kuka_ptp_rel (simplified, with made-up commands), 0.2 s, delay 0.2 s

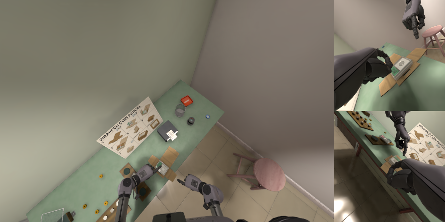R joints -48 -2 107 51 -51 -96, 70 -134 903, 5 9 -99, 45 89 10, 0, tips 33 78 94, 26 110 121, 5 40 64, -11 38 58, -27 36 55. L joints -37 0 101 67 -52 -99, 167 99 912, 17 -29 -94, -47 81 -34, 0, tips 33 -78 94, 26 -110 121, 5 -41 64, -11 -37 59, -27 -36 55. Torso joints 744. Base. Camera 219 -6 1834, 40 -4 -91, -9 -100 0

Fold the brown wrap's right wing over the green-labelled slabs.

R: PTP_REL {A1 1.95, A2 0.54, A3 -3.48, A4 1.42, A5 1.12, A6 -1.43}
L: PTP_REL {A1 2.45, A2 0.00, A3 -5.18, A4 2.06, A5 1.00, A6 -3.29}
